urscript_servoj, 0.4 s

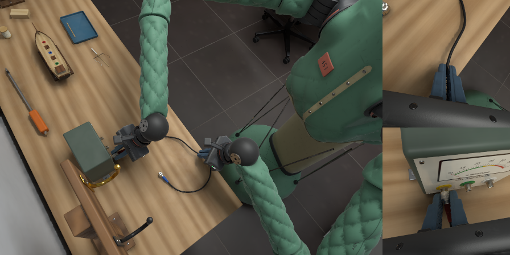R joints 87 27 -107 104 -140 69 68, 839 2 40, 64 1 -77, 33 -91 27, 14. L joints 26 39 -46 139 -143 89 25, 546 67 37, 39 -36 -85, -68 -73 0, 4. Torso joints 621. Camera 764 326 897, -22 -39 -90, -96 26 12
servoj([1.5197, 0.4795, -1.8626, 1.8233, -2.4405, 1.2117, 1.1807]) # right
rq_move(223) # right
servoj([0.4530, 0.6768, -0.8054, 2.4275, -2.4877, 1.5521, 0.4385]) # left
rq_move(246) # left
set_torso([0.621])

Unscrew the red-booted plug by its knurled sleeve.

servoj([1.5998, 0.2554, -2.0967, 1.7590, -2.6041, 1.6394, 1.0627]) # right
rq_move(255) # right
servoj([0.4489, 0.6761, -0.8095, 2.4250, -2.4950, 1.5479, 0.4373]) # left
rq_move(255) # left
set_torso([0.625])
